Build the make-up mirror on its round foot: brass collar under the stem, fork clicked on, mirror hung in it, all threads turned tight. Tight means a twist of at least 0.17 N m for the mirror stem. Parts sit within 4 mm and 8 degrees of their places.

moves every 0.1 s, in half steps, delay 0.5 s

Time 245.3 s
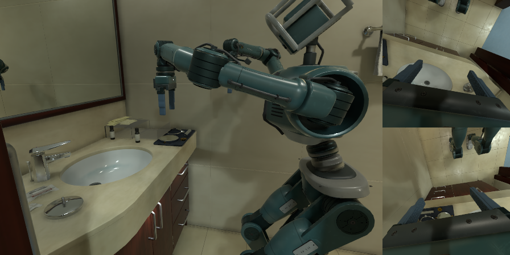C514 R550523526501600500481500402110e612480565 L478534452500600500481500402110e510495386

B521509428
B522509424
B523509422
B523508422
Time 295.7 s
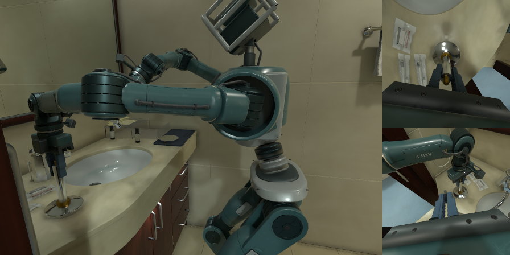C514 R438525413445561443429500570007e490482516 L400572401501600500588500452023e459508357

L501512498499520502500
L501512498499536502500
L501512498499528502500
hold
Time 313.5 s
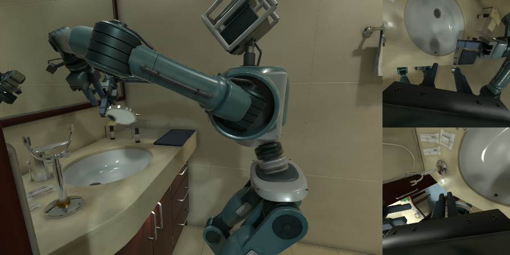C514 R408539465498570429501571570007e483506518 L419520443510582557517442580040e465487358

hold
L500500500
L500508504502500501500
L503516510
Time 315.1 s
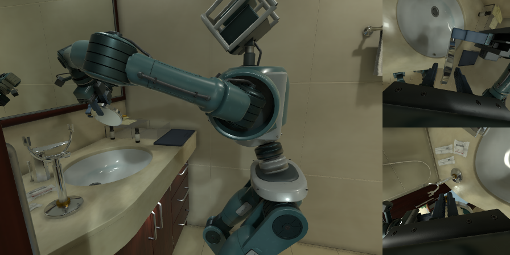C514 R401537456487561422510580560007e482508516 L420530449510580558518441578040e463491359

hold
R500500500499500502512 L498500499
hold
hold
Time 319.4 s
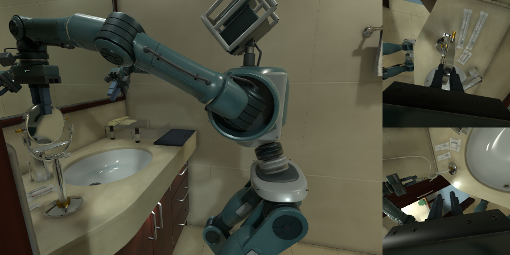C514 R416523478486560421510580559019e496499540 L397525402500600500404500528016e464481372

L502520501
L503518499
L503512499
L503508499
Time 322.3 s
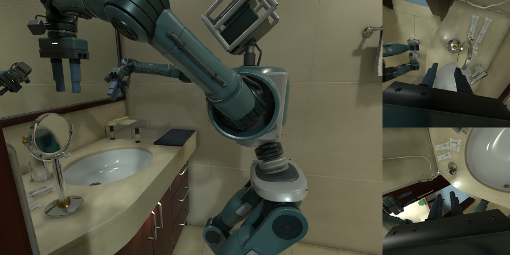C514 R416522478486560421510580559019e496499540 L420509396495600501404495528042e479472350

hold
hold
hold
hold
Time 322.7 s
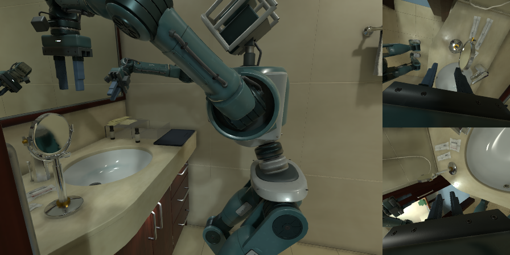C514 R416522478486560421510580559019e496499540 L422508396496600501404495528042e480471349

hold
hold
hold
hold
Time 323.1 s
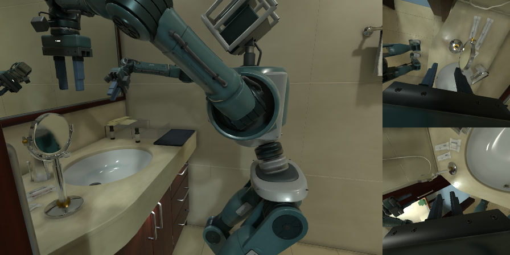C514 R416522478486560421510580559019e496499540 L422508396496600501404496528042e480471349

hold
hold
hold
hold
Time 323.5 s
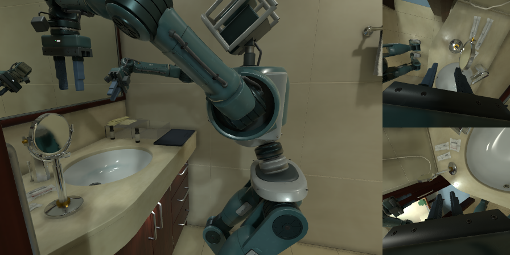C514 R416522478486560421510580559019e496499540 L422508396496600501404496528042e480471349

done
